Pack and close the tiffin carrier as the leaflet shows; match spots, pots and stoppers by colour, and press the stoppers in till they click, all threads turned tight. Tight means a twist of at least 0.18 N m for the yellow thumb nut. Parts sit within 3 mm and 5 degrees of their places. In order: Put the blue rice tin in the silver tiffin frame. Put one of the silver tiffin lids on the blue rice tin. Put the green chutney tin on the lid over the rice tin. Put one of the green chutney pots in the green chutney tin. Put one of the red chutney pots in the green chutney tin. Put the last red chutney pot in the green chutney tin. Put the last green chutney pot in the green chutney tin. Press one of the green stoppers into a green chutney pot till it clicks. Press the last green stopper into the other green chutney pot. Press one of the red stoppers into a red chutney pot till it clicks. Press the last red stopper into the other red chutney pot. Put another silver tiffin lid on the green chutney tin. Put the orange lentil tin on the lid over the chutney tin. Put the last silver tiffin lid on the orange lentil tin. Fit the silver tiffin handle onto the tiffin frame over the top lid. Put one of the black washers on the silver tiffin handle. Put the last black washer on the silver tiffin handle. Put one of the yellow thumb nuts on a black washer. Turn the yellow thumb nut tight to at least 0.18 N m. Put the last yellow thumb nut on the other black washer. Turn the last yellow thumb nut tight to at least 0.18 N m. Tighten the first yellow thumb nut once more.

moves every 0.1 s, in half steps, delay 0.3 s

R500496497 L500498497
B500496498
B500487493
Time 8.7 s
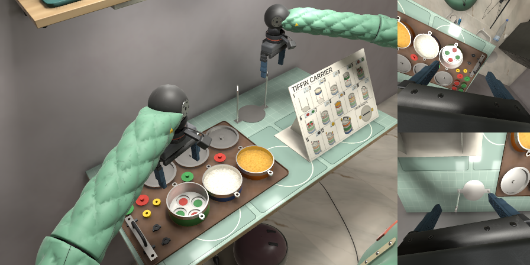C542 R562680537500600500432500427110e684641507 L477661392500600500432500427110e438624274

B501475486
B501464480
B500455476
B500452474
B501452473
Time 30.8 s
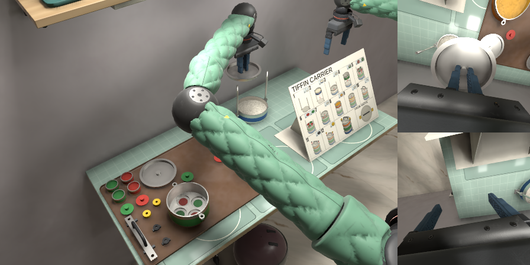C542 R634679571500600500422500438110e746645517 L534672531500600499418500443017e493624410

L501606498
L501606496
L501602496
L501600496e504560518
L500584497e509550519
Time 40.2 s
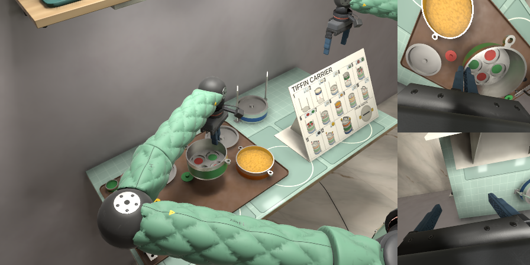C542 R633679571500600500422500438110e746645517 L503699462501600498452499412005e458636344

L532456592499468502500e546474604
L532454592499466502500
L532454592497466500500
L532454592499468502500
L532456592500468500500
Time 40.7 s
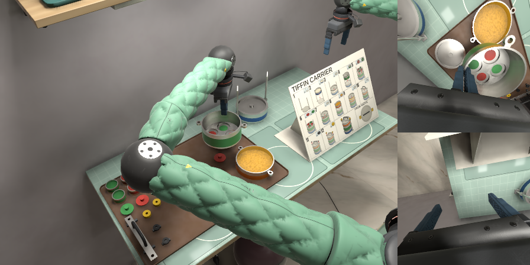C542 R633679571500600500422500438110e746645517 L512688489502600497481497402005e467627371

L533458591499468502500
L534458593499468502500e577490602
L534460596499468502500e586490604
L534464596499466502500e593498604
L534470593499466502500e597508605
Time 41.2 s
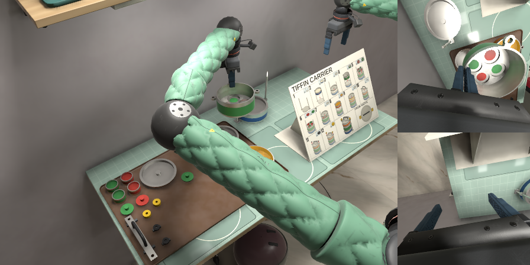C542 R633679571500600500422500438110e746645517 L521677515503600495513495401005e482622395

L532476592499468502500e604518605
L529490583499470502500e601528595
L524506569499474502500e594536585
L512516541499484502500e567536561
L503520512e536534536
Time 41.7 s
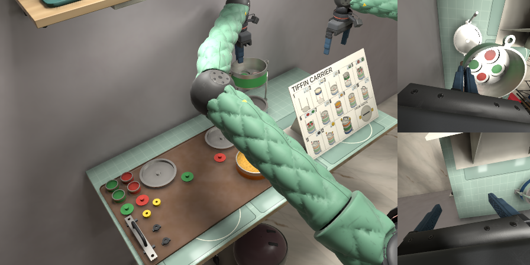C542 R634679571500600500422500438110e746644517 L529669540503600494541494409005e505619420

L497516498e521528522
L498506496
L501500496
hold
hold
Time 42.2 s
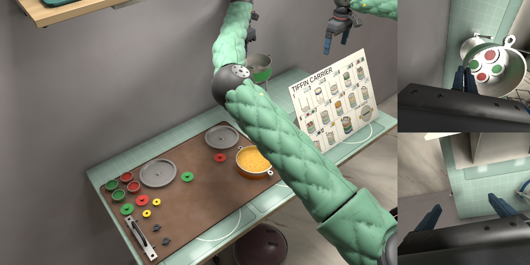C542 R633679571500600500422500438110e746644517 L534673553503600494555493417005e516623429

hold
hold
hold
L499496494
L499496494
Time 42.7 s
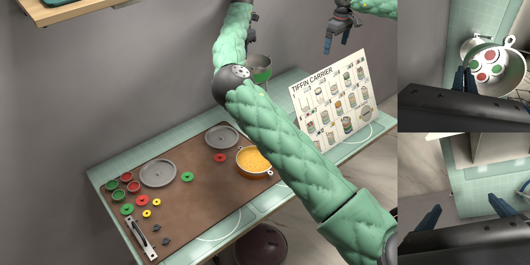C542 R634679571500600500422500438110e746644517 L534674554503600494555493417005e516623430

hold
hold
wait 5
L500518497498500496500
L500542497
L498554499
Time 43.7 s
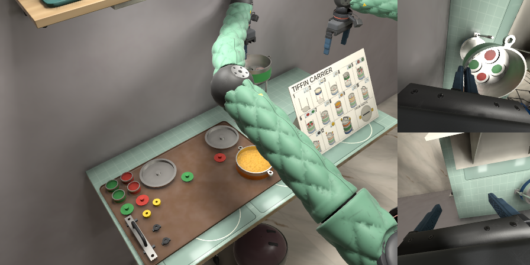C542 R633679571500600500422500438110e746644517 L534674553503600494555493417005e515623429

L500550497498500499500
L501542496
L501528496
L501518496
L501512496
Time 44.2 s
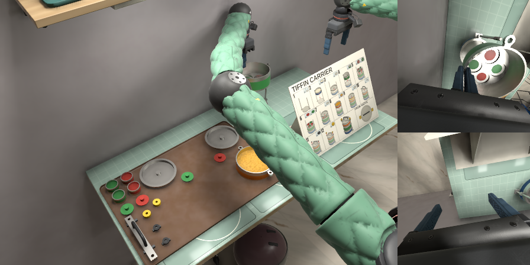C542 R633679571500600500422500438110e746644517 L534685554505600493555491417005e514629430

hold
hold
hold
hold
L501496496
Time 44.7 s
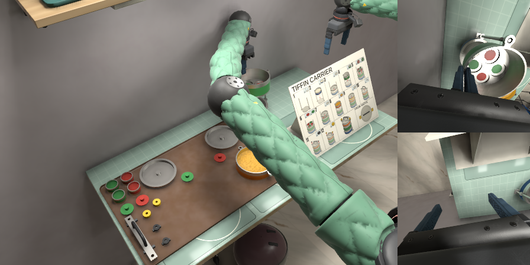C542 R633679571500600500422500438110e746644517 L534691554505600493555491417005e513632430

hold
L502496497
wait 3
L498500499
L497508500
L498514499
L498518499
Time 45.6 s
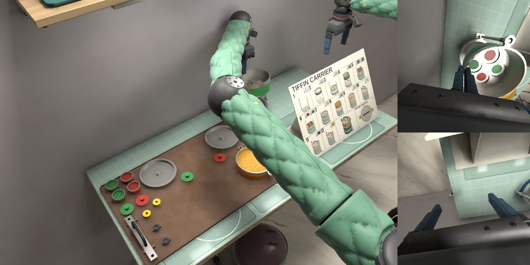C542 R633679571500600500422500438110e746644517 L534691554505600493554491417005e513632431

L498520499
L498524499
L500536497
L500548497502500501500
L500548497503500502500
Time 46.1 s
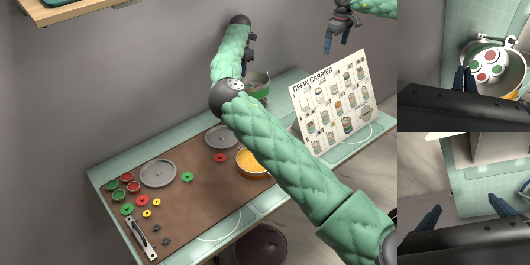C542 R633679571500600500422500438110e746644517 L534695554505600492554491417005e513635431

L501542496508500503500
L502528494509500504500
L502514494506500505500
L501506496
L501502496e520514517
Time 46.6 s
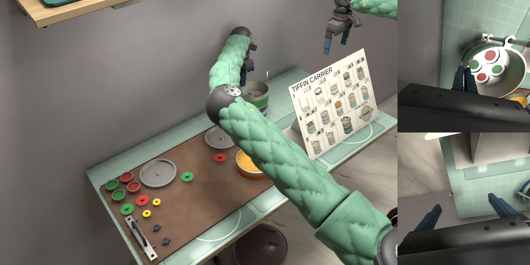C542 R633679571500600500422500438110e746644517 L534708554503600496554494416005e510640431

L501500496
hold
hold
L501496496
hold
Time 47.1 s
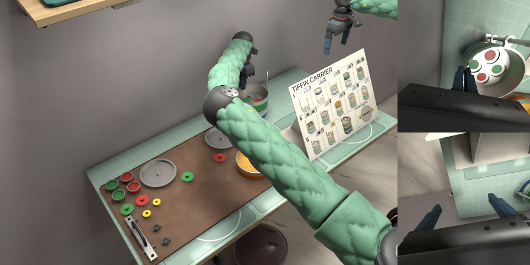C542 R634679571500600500422500438110e746644517 L534711554501600499554499416005e509640430

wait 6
L501496496500500500510
L501496496500500500509
hold
hold
L498492496
L493470493500498500500
L486446485500496500500
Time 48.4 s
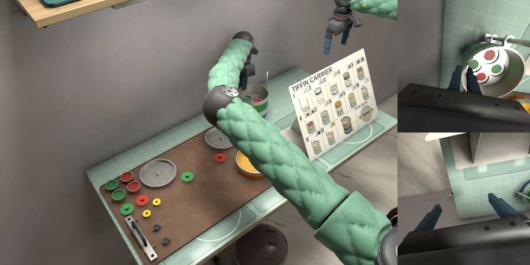C542 R634679571500600500422500438110e746644517 L534711554501600499554499416014e509639430

L474426471500494500500
L460416459500492500500
L446416451500490500500
L443426446500490500500
L435454440500488500500
